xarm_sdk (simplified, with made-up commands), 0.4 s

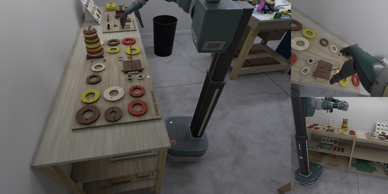R 450 -124 1202, 0 0 -100, 100 0 0, 96, tips 15 -12 123, 21 106 124, 4 106 125, -13 107 122, -28 104 102. Base. Camera 355 852 1584, 2 -70 -71, -100 -1 -1
arm.set_servo_cartesian([450.0, -123.7, 1202.3, -179.8, -0.1, 90.0])
arm.set_gripper_position(850)
arm.move_thumb(14.9, -12.0, 123.1)
arm.move_index(21.1, 105.6, 124.2)
arm.move_middle(3.9, 106.3, 125.3)
arm.move_ring(-12.6, 106.7, 121.6)
arm.move_little(-28.1, 104.3, 102.2)
base.move(0.0, 0.0, 0.0)

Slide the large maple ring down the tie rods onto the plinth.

arm.set_servo_cartesian([449.4, -124.3, 1202.5, -179.9, -0.2, 90.0])
base.move(-14.6, 77.6, 2.7)
